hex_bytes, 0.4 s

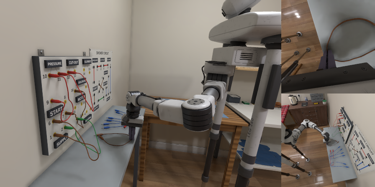R -24 433 758, 0 100 -1, -99 0 14, 3. Base. Camera 1247, 1 24 97, 100 -6 0

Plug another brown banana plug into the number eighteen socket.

800800800800800800CD0800800800
